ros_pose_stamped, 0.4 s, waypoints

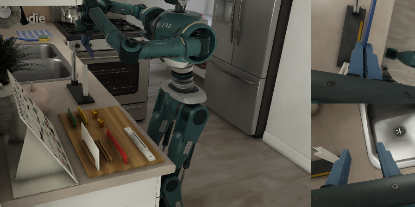R 406 -416 276, 75 0 -67, -1 -100 0, 43. L 443 -145 277, -1 -46 -89, -100 1 0, 3. Base. Camera 880 1464 696, -42 -81 -40, -90 44 6
right_pose: {position: {x: 0.4064, y: -0.4158, z: 0.2756}, orientation: {x: 0.912, y: -0.003, z: 0.409, w: 0.001}}
right_gripper: {position: 0.0425}
left_pose: {position: {x: 0.4431, y: -0.1452, z: 0.2770}, orientation: {x: 0.682, y: -0.691, z: 0.167, w: 0.172}}
left_gripper: {position: 0.0030}
base: {forward: 0.0000, left: 0.0000, turn_left: 0.000}

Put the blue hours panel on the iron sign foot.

right_pose: {position: {x: 0.4061, y: -0.4160, z: 0.2757}, orientation: {x: 0.912, y: -0.002, z: 0.409, w: 0.001}}
left_pose: {position: {x: 0.4437, y: -0.1988, z: 0.2770}, orientation: {x: 0.679, y: -0.691, z: 0.177, w: 0.175}}
left_gripper: {position: 0.0000}
base: {forward: 0.0000, left: -0.0001, turn_left: 0.000}
